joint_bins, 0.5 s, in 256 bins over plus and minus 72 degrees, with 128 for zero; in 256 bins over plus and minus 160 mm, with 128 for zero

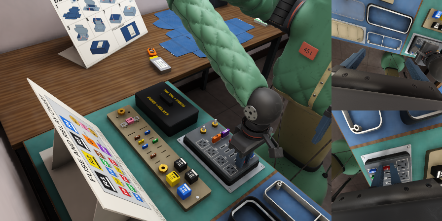R joints 117 17 -117 115 -73 64 0, 608 85 50, 0 0 -100, 100 -2 0, 18. L joints 116 60 -92 120 -69 101 -118, 616 283 278, 0 0 -100, 0 -100 0, 110. Torso joints 465. Camera 1098 323 686, -47 -57 -68, -79 61 3

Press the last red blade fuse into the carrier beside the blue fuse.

128 128 128 128 128 128 128 76 128 128 128 128 128 128 128 255 128
